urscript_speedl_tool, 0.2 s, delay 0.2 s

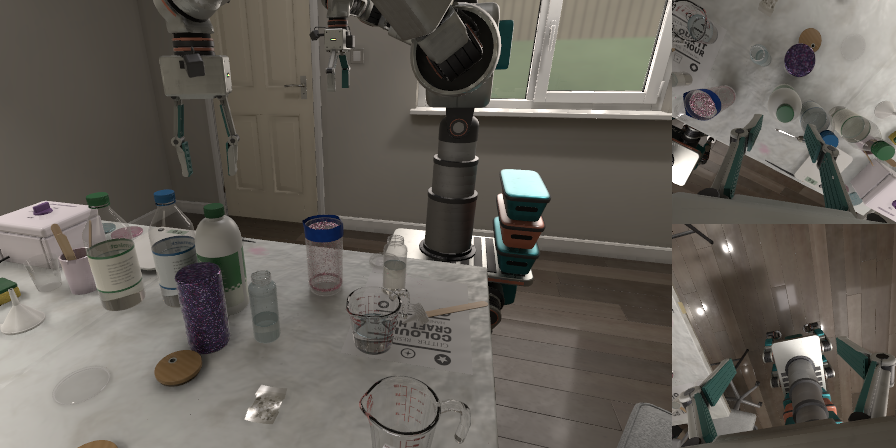R 7 111 1383, 0 100 0, 30 0 95, 144. L -228 178 698, -1 100 -1, -100 -1 -7, 66. Camera 473, -1 39 92, 100 2 0

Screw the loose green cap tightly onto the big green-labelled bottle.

speedl(in_tool([0.000, 0.000, 0.000, 0.00, 0.00, 0.00]), a=5) # right
rq_move(0) # right
speedl(in_tool([0.000, 0.000, -0.008, 0.00, 0.00, 0.00]), a=5) # left
rq_move(113) # left
